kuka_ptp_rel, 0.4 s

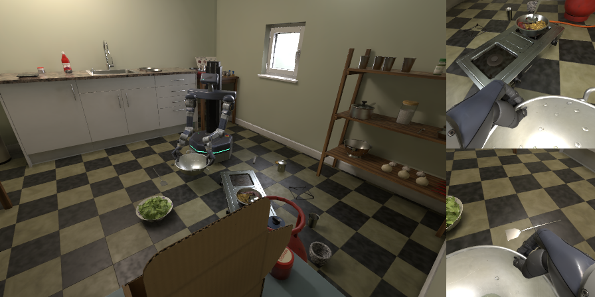R joints -2 24 -8 72 -19 -75 106, 591 -196 221, 41 34 -85, 13 -94 -31, 0, tips 16 37 124, 21 49 125, 6 47 124, -12 47 122, -27 49 110. L joints -29 29 17 66 -31 -73 109, 596 112 221, 40 -35 -85, -16 -94 31, 0, tips 15 -40 123, 21 -52 125, 4 -50 125, -12 -46 121, -27 -49 110. Torso joints 39. Base. Camera 2269 559 1241, -88 -16 -44, -19 98 3

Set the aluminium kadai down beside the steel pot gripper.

R: PTP_REL {A1 1.66, A2 -2.00, A3 1.03, A4 -9.50, A5 -1.68, A6 11.32, A7 3.33}
R: SET_thumb({thumb_x -1.1, thumb_y -0.6, thumb_z 0.6})
R: SET_index({index_x -0.1, index_y -0.7, index_z -1.2})
L: PTP_REL {A1 0.26, A2 1.48, A3 -1.10, A4 -14.40, A5 -2.41, A6 11.24, A7 6.75}
L: GRIP(0.1)
